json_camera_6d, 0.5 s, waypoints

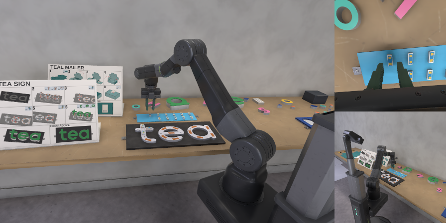R -102 -21 1236, -6 90 44, 98 -2 19, 27. Base. Camera 586, 6 -90 -44
{"arm": {"position": [-0.102, -0.021, 1.236], "rotation": [-0.180, -0.441, 0.879, 0.982, -0.022, 0.190], "gripper": 0.027}, "base": [0.000, 0.000, 0.000]}

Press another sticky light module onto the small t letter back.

{"arm": {"position": [-0.104, -0.005, 1.245], "rotation": [-0.180, -0.443, 0.878, 0.982, -0.022, 0.190], "gripper": 0.027}, "base": [0.000, 0.000, 0.000]}
